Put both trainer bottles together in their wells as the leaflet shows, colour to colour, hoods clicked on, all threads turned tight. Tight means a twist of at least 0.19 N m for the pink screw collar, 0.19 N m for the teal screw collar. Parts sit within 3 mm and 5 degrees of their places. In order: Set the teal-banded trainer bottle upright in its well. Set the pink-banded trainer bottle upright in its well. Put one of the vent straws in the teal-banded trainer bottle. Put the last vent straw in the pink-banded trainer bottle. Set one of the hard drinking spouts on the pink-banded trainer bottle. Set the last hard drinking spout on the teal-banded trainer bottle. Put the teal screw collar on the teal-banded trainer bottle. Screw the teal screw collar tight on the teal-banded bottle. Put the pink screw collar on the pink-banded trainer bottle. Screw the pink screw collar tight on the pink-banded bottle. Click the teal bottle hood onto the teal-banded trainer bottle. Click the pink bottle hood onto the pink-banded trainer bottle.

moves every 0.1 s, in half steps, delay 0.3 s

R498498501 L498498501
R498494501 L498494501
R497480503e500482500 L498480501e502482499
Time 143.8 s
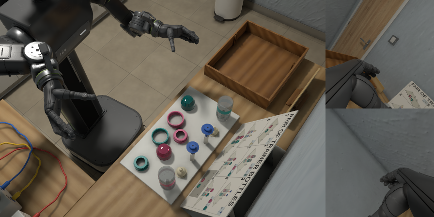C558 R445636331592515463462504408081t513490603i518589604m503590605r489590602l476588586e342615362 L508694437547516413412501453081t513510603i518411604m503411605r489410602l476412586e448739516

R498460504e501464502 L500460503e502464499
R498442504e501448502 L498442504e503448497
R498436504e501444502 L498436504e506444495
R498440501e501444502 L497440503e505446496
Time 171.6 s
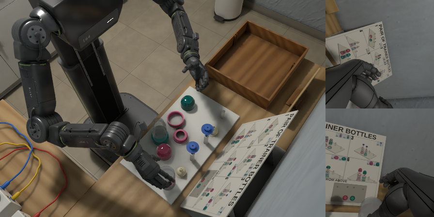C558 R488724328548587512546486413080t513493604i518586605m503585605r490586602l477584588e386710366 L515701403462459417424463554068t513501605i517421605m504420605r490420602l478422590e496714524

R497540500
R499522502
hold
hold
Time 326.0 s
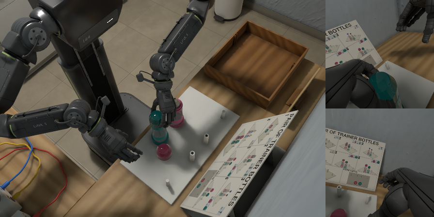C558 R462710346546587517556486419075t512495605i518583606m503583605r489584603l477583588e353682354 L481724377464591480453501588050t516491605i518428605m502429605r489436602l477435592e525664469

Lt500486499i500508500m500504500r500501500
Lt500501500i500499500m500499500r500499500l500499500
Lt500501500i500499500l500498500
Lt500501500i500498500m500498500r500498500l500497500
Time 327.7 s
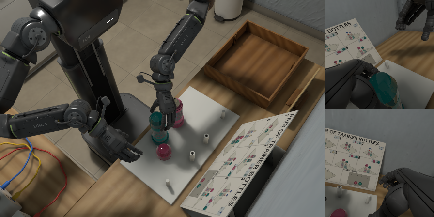C558 R463711346545588518558487420069t513499606i518581606m503582605r489582602l477582589e355684354 L481724377464591480453501588074t513504604i518418605m503417605r489418602l476417589e525663469

R559576535505462510500t500490498i500505499m500502500 L555458562493482499500e524482576
R561580536505462510500m500504500 L570476578493478499500
R561580536504462511500 L579486586491476498500
R555578531503466508500 L584492590491476498500
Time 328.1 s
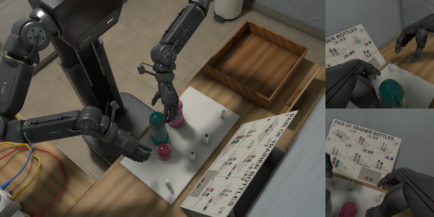C558 R471722351536589527572491431055t513510607i518576607m503578605r489583603l477582588e364691354 L486714381466591477449502586074t513504604i518418605m503418605r489418602l476417589e528657477

R548572528502470507500 L584492593491476498500e508502623
R533562520502478504500 L584492593491476498500e500500623
R521550515500486503500 L582492591491474498500e491500616
R509530508 L581494590494474498500e485502616
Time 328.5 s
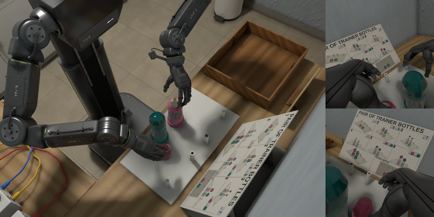C558 R482738357523590537587498450072t512497604i518582606m503581605r489583603l477582588e376697355 L501711397471590467436508577074t513504604i518418605m503418605r489418602l476417589e531658497

R505514504 L578494585494476498500e478502602
L568494574494480498500e477498588
R499500502500500500500 L554496560494484498500
L533498539496490499500
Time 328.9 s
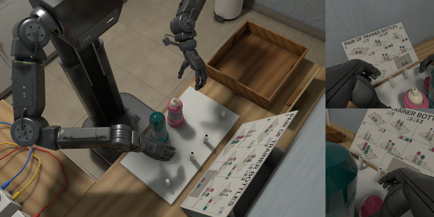C558 R485745359519590539590500456072t512497604i518582606m503581605r489583603l477582588e380700357 L516710412478588459426512566074t513504604i518418605m503418605r489418602l476417589e529658517

R497498500
L503498505500498500500
hold
hold
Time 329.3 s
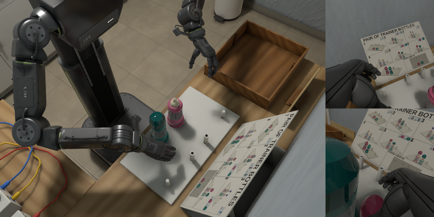C558 R485745359519590539590500456072t512497604i518582606m503581605r489583603l477582588e380700356 L523710420482587455421514560074t513504604i518418605m503418605r489418602l476417589e526658527

hold
hold
L496498499
hold
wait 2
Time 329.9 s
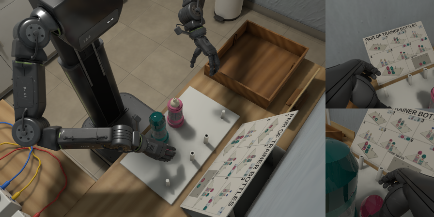C558 R485745359519590539590500456072t512497604i518582606m503581605r489583603l477582588e380700356 L523710420482587455421514559074t513504604i518418605m503418605r489418602l476417589e526658527

hold
R499514502
R499532502
R497552500
R497558500
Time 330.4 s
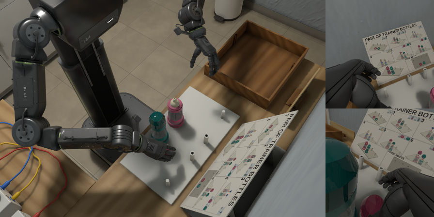C558 R485745359519590539590500456072t512497604i518582606m503581605r489583603l477582588e380700356 L523710420482587455421514559074t513504604i518418605m503418605r489418602l476417589e526658526

R497552500
R497540500
R499522502
hold
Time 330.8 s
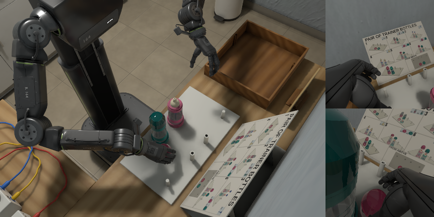C558 R485754359519590539590500456072t512497604i518582606m503581605r489583603l477582588e381703359 L523710420482587455421514559074t513504604i518418605m503418605r489418602l476417589e526658526

hold
Rt500503500i500498500m500497500r500498500l500489503
Rt500506500i500496500m500495500r500496500l500486503
hold
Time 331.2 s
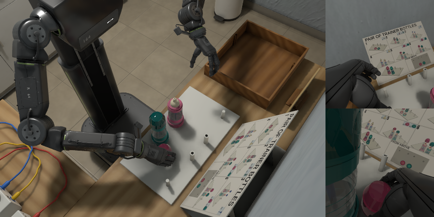C558 R485757359519590539590500456072t512497604i518582606m503581605r489583603l477582588e382704360 L523710420482587455421514559074t513504604i518418605m503418605r489418602l476417589e526658526

Rt500505500i500497500m500495500r500496500l500492501
Rt500505500i500497500m500495500r500496500l500493500
Rt500505500i500497500m500495500r500496500l500494500
Rt500505500i500497500m500495500r500496500l500495500
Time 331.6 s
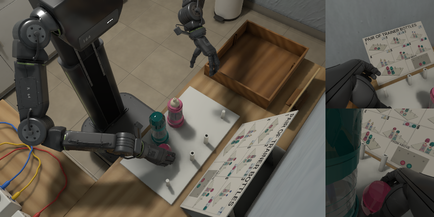C558 R485757359519590539590500456061t513503604i518578606m503576605r490579602l477568591e382704360 L523710420482587455421514559074t513504604i518418605m503418605r489418602l476417589e526658526

Rt500500501i500497500m500500499r500496500l500494500
Rt500499500i500497500r500496500
Ri500496500m500501500r500496500l500495500
Rt500498500r500495500l500495500
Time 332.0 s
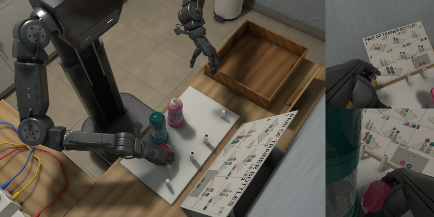C558 R485757359519590539590500456056t513505605i518574606m503573605r490574602l477561592e382704359 L523710420482587455421514559074t513504604i518418605m503418605r489418602l476417589e526658526

Rt501516499i500493500m500495500r500497500l500513500
Rt502536494i500485499m500490499
Rt504549485i499477496m500486498
R499494502t504544486i499475496
